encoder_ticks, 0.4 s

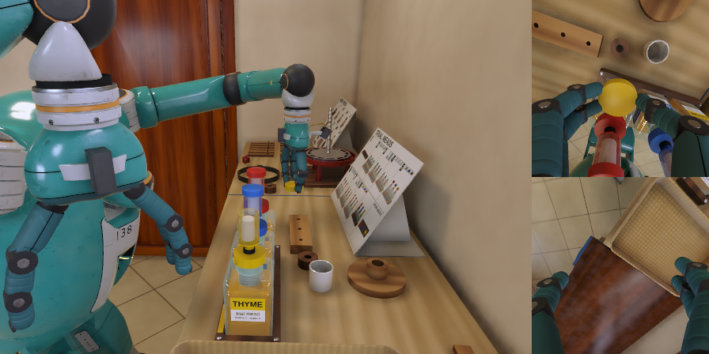R joints 95 117 -56 117 119 -104 -11, 305 -426 338, 0 0 -100, 77 64 0, 121, tips 0 -70 146, 12 69 147, -12 68 147. L joints 102 52 -67 91 -82 98 -12, 501 117 233, 0 -1 -100, 27 -96 1, 35, tips 0 25 144, 12 -27 146, -12 -27 146. Torso joints 461. Base. Camera 459 -714 544, -3 94 -34, 100 3 0
3126,3382,1408,3377,3403,863,1924,121,0,-70,146,12,69,147,-12,68,147,3213,2635,1289,3086,1116,3160,1915,35,0,25,144,12,-27,146,-12,-27,146,461,0,0,2048

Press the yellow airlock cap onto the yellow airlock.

3124,3380,1405,3376,3401,866,1923,121,0,-70,145,12,69,146,-12,68,146,3317,2508,1293,2991,1161,3207,1983,20,0,-1,134,12,-4,139,-12,-2,138,462,0,0,2048
